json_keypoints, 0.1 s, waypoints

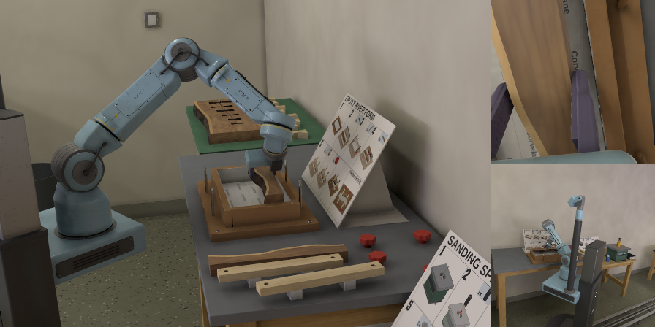R 518 -263 95, 31 48 -82, 84 -55 0, 51. Base. Camera -710 -1527 693, 63 71 -31, 73 -68 -5
{"arm": {"points": [481.0, -320.3, 193.8, 488.8, -243.6, 95.2, 548.2, -282.5, 95.1]}, "base": [0.0, 0.0, 0.000]}

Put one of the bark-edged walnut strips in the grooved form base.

{"arm": {"points": [481.7, -320.1, 177.1, 493.2, -245.9, 78.5, 544.8, -279.8, 78.3]}}
